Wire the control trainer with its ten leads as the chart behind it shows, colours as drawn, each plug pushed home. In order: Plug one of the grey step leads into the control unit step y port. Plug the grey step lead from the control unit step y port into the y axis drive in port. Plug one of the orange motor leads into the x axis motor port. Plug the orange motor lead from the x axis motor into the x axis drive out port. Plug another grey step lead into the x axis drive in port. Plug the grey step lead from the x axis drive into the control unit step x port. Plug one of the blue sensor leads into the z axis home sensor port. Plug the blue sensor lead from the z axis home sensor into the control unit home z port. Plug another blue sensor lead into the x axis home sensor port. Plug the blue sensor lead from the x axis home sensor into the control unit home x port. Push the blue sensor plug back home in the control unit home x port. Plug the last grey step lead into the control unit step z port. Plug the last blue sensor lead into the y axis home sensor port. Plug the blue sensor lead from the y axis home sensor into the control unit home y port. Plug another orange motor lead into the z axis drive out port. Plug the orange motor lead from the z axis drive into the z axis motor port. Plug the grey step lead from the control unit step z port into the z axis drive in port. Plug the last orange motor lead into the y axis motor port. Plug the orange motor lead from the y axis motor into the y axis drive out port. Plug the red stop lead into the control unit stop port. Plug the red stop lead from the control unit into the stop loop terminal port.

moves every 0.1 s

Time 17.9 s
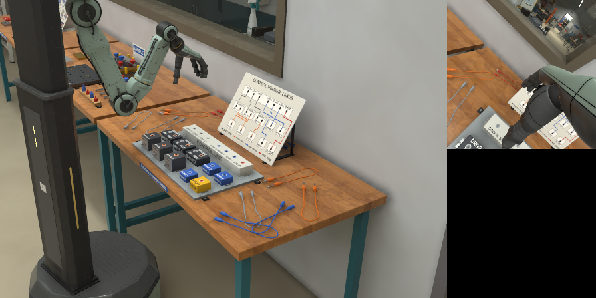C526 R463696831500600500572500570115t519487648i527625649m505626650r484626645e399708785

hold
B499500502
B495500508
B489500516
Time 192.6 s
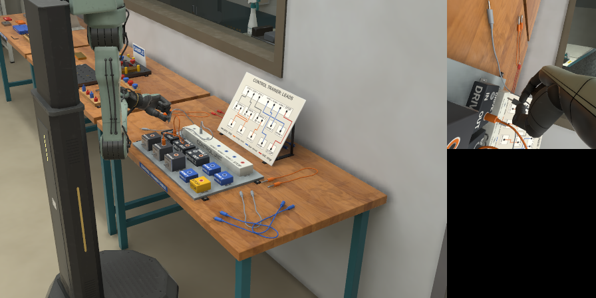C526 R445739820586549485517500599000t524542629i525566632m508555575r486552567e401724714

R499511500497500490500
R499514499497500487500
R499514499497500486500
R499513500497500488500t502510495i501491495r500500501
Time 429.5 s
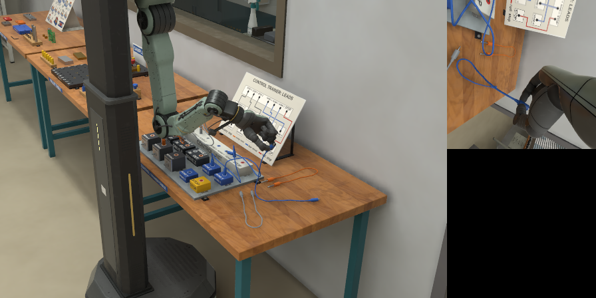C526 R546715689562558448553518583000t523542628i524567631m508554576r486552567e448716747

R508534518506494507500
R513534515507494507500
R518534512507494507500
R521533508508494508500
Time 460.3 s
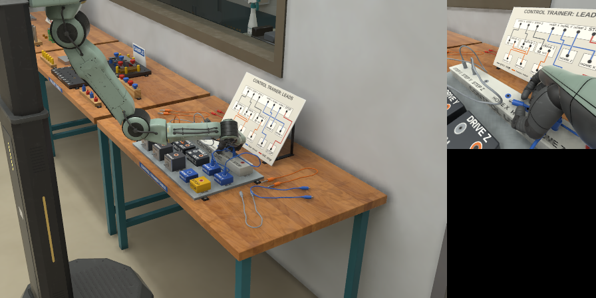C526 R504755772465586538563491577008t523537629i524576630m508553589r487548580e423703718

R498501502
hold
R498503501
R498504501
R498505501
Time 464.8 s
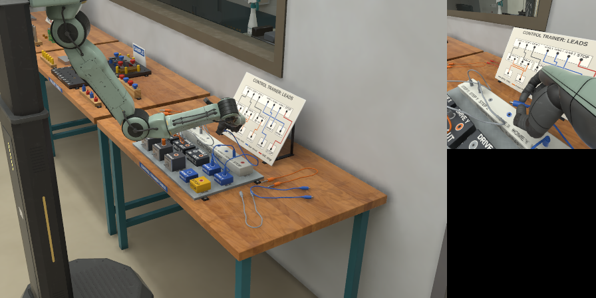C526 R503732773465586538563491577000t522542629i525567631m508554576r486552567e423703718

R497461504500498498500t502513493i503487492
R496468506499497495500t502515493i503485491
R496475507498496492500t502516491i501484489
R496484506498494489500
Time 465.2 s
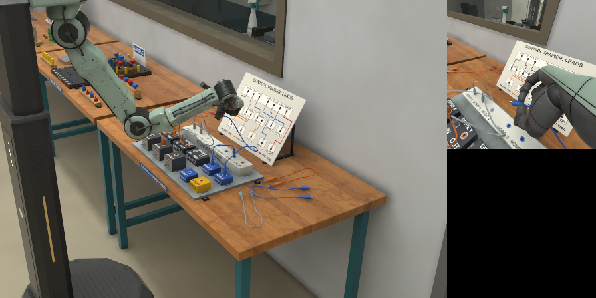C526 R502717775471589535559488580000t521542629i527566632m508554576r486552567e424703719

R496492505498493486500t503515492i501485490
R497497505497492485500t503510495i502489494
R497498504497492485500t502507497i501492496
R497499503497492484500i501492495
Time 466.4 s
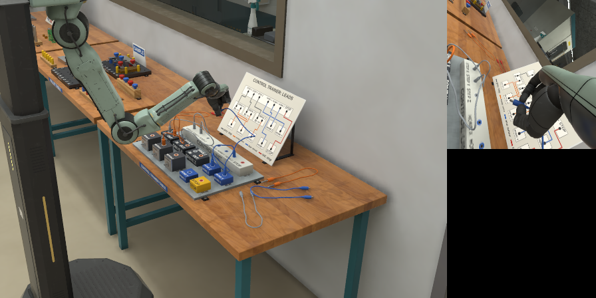C526 R500715779530593523512473596000t522542629i525566632m508554576r486552567e410709721

R498501502497492484500
R498502502497492484500
R497502502497493484500
R497502502497493484500
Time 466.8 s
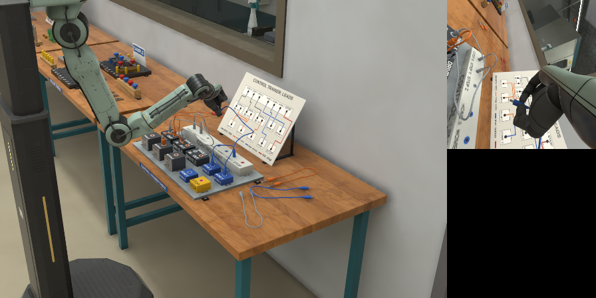C526 R500715780547585523496476597000t522542629i525566632m508554576r486552567e404712720

R497502503496492484500
R498502503496492484500
R498504502497492484500
R498504501497492484500
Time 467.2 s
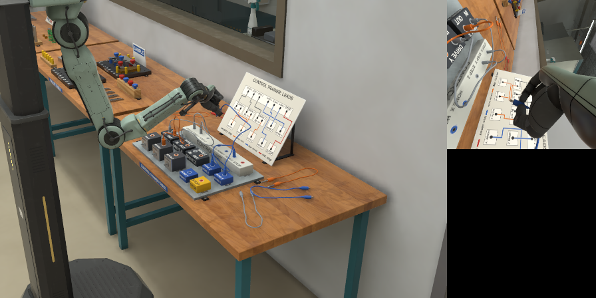C526 R500716781566570526477485596000t522542629i525566632m508554576r486552567e397713719

R498505501497493484500t502509496i502491495
R498508501498494485500t501508496i501492495
R498512501498494487500i501492495
R498518501498495490500
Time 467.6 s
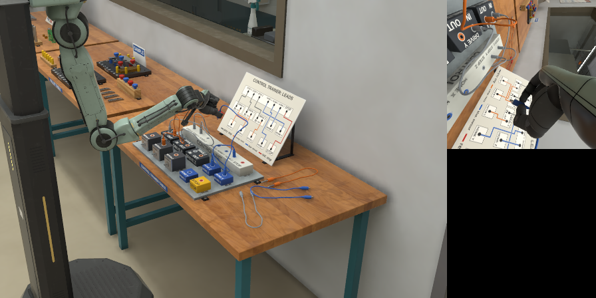C526 R500719782577555531465496594000t522542629i525566632m508554576r486552567e391715718

R499525501498497493500
R499529501499498496500
R499531500
R500529500
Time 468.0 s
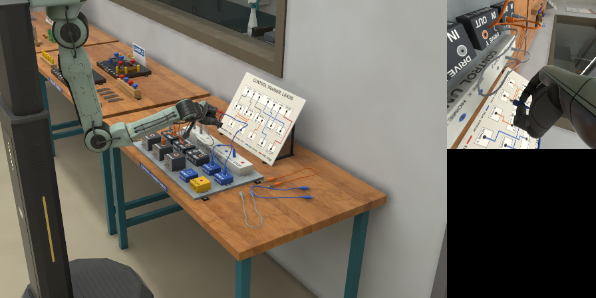C526 R500731782580550533462500592000t522542629i525566632m508554576r486552567e386716717

R500524500
R499516500t502508497
R499509499
R500504500
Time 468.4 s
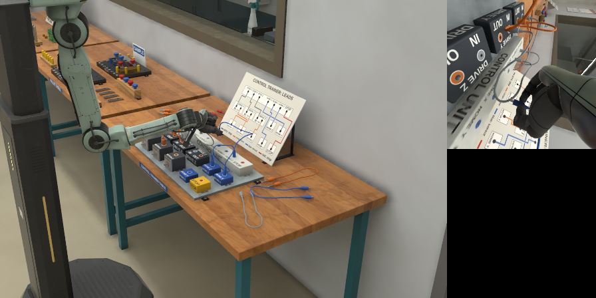C526 R499738782580550533462500592000t522542629i525566632m508554576r486552567e385716716

hold
R500500500
hold
hold
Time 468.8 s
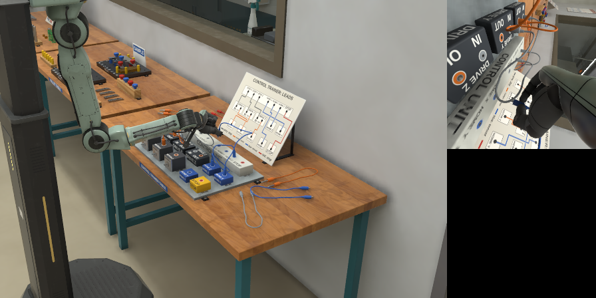C526 R499739782580550533462500593000t522542629i525566632m508554576r486552567e385716716

R500503500500500498500
R500506500501500496500
R499511500502500493500
R499513500502500491500
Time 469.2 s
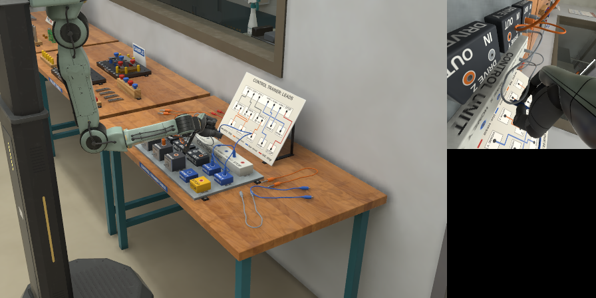C526 R500742782584543534462501593000t522542629i525566632m508554576r486552567e383716716

R499515500502500491500t501508496i502491494
R500513500502500492500i502491495
R500509500501500495500
R500505500
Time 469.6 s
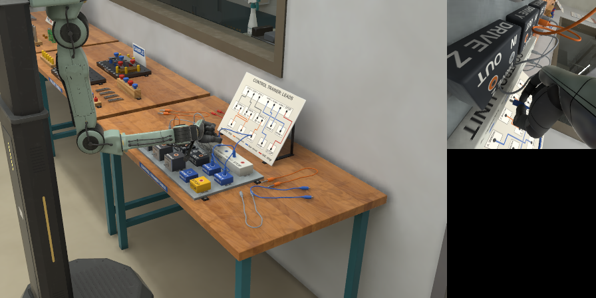C526 R500746782587534535462502593000t522542629i525566632m508554576r486552567e380716715

R499502500
R499501500
hold
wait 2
R501500500501500500500
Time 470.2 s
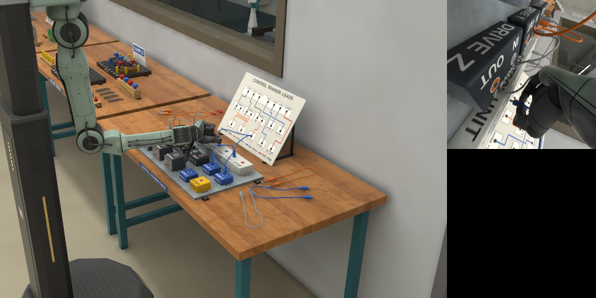C526 R500747782587534535462502593000t522542629i525566632m508554576r486552567e379716715

R501501500502500500500
hold
R500502499501500501500
R500503500
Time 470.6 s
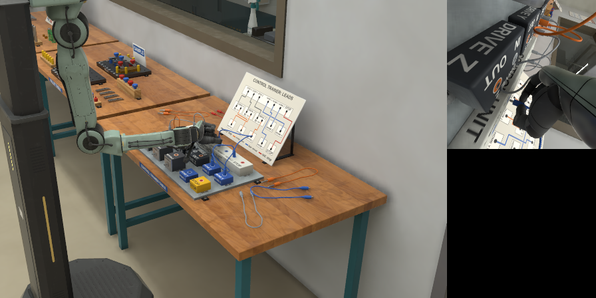C526 R500747782587534536462500593000t522542629i525566632m508554576r486552567e380716715

R500504500
R500504500
R500505500t501509496
R500505500t502511495i502489494
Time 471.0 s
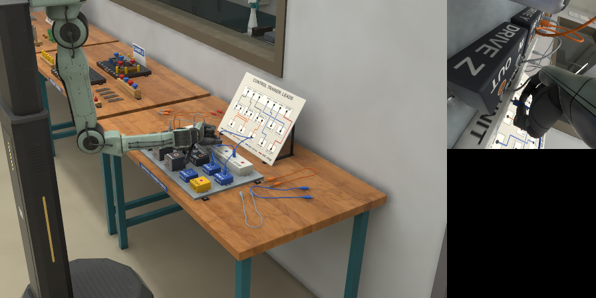C526 R500749782587534536462500593000t522542629i525566632m508554576r486552567e380716715

R500505500t502512494i502488493
Rt502514493i502486491
Rt503515492i503485490
Rt503517491i502483489
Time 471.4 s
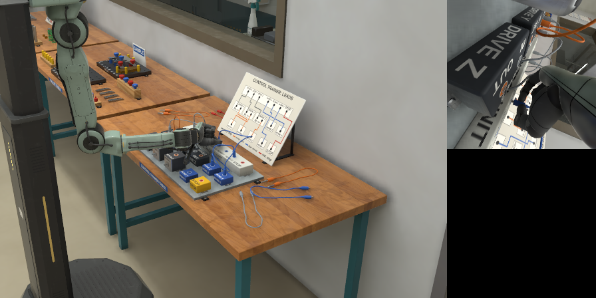C526 R500749783587534536462499592000t521543629i527567632m508554576r486552567e380716715

hold
hold
hold
hold
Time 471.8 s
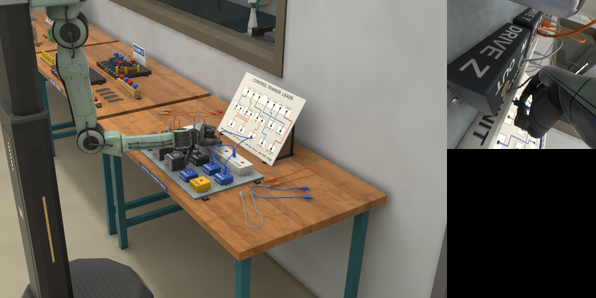C526 R500749782587534536462500593000t521542629i525567632m508554576r486552567e380716715

hold
R500501500t503515493i503486491m500500501r500499501
R500501499t502507496i501495495m500499506r500498506
R501500499t502499499i500504498m500501509
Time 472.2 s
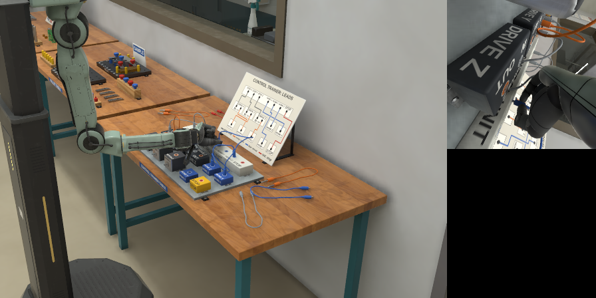C526 R500749782587534536462500593000t521543628i524568631m508553579r487550571e380716715

R501498500t501496500i499507499m500499511r500497509
R502495501t501496501i499506500r500499507
R503492501t501497501m500499504r500499505
R503492500i500501500m500500502
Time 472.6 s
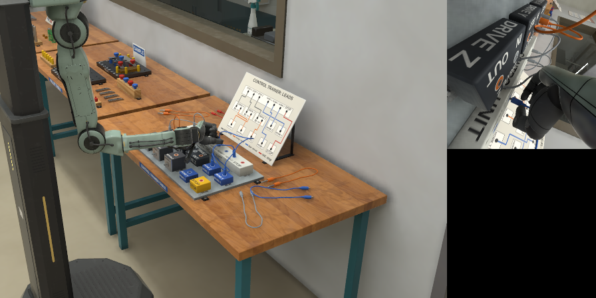C526 R501747782587534536462500593005t522539629i524574630m508552589r487548579e381716715

R503493500r500500501
hold
hold
hold
Rt499504500i500497500
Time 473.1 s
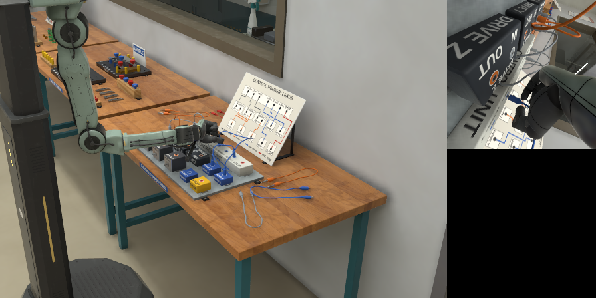C526 R501746782587534536462500593005t523539629i524574630m508552590r487548580e381716716

Rt499505500i500495500
hold
Rt500503500i500495500
Rt500503500i500495500
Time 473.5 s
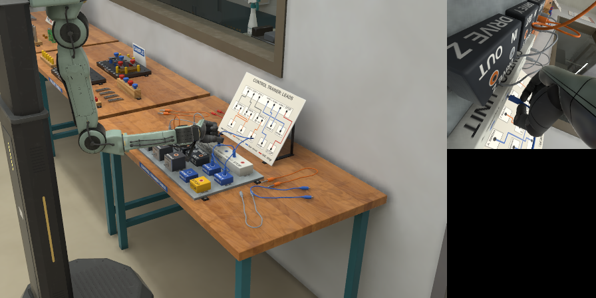C526 R501746782587534536462500593000t522544629i524568631m508552590r487548580e381716716

Rt500503500i500495500
Rt501501499i501498499
Rt502508495i502492495m500500497r500500497
Rt502514492i503487492m500499496r500500496
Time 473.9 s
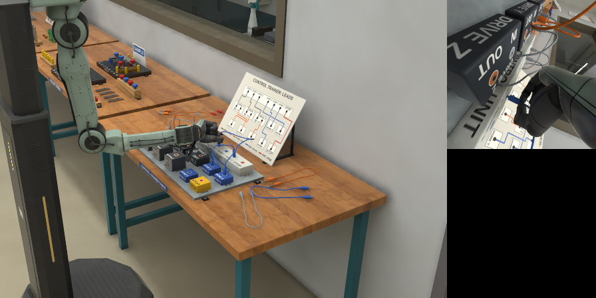C526 R501746782587534536462500593000t522545628i525566631m508552589r487548579e381716716

R500500500t502516492i503485491
Rt502516491i502483490m500500496r500500497
R500502499m500500496r500500497
R500503499m500500496r500500497
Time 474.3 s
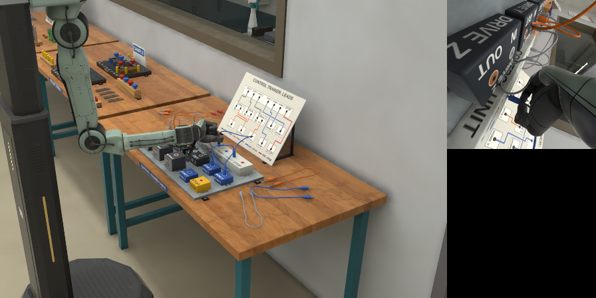C526 R501746782587534536462500593000t522547628i525566630m508552583r487548574e381716716

R499505499m500500496r500501497
R499507499m500500496r500501497
R499510499
R499511499m500501497r500501497
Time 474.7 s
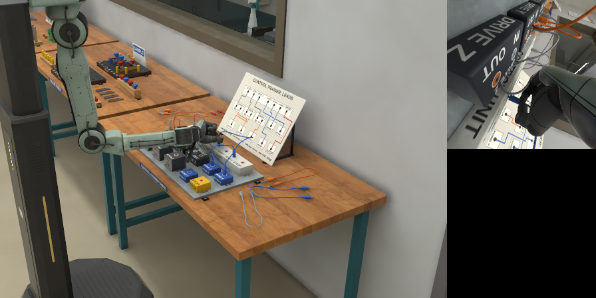C526 R501747782587534536462499593000t521547627i525566630m508552578r487549570e381716716

R499512499
R499510500
R499511499m500501499r500502499
hold
hold
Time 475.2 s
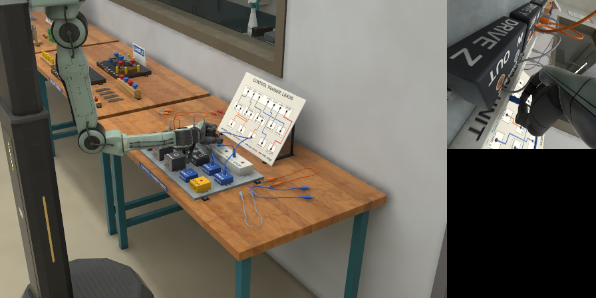C526 R501747782587534536462499593000t520547627i525566630m508554576r486552568e381716716

Rt504513493i503486492m500500501r500500501
R499510499t503503497i501497496m500499506r500498505
R500508499t502491502i499509499m500499510r500499507
R500506500t502487502i498512501m499501509r500497509
R500502500t501486502i498512501m499500508r500498507
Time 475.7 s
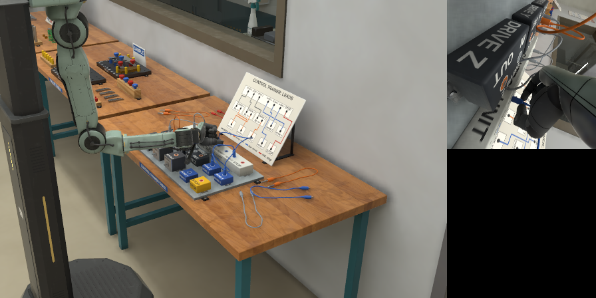C526 R501749782587535536462500593004t522540629i524574630m508553585r487550575e381716716

R500495500i499507501m500499504
R498494499t500498500i500502500m500500502r500500502
R496495499t500501500i500499500m500500501
R492496497
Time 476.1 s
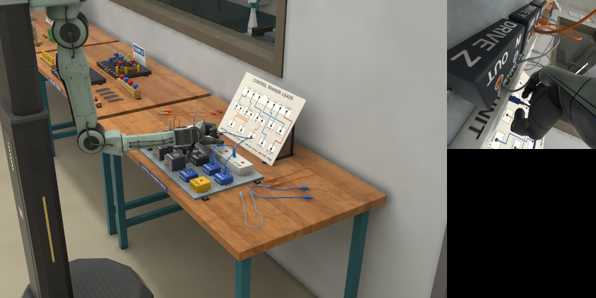C526 R501747782587534536462500593015t522532629i523580631m508553589r487548580e380716715

R488495496
R485491494
R484485493
R485479494
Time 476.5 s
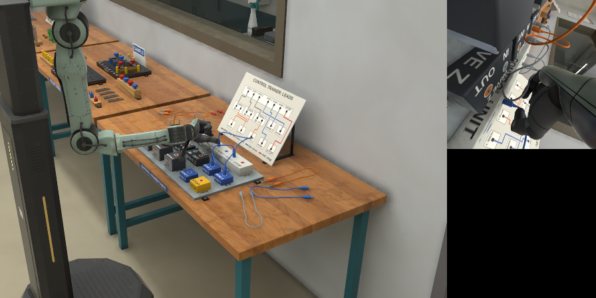C526 R494743779587534536462500593013t522533629i523580631m508552590r487548580e374716714

R488474495
R492478497
R496485498
R498491499
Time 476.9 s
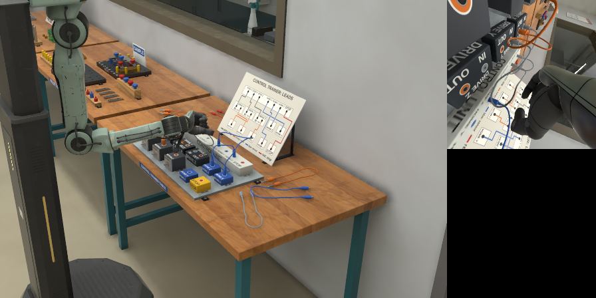C526 R490734777587535536462500593013t522533629i523580631m508552590r487548580e370716713

R500496500
hold
hold
hold
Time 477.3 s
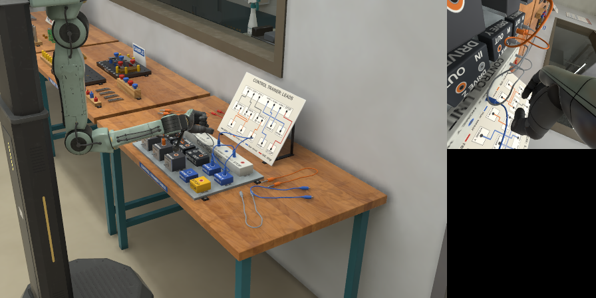C526 R490732777587534536462500593013t522533629i523580631m508552590r487548580e370716713

hold
hold
R500496500
R500491500
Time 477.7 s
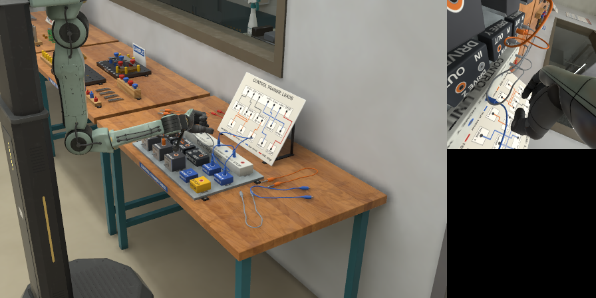C526 R490732777587534536462500593013t522533629i523580631m508552590r487548580e370716713

R500484500
R500477500
R501471498501501501500
R502467496502502502500
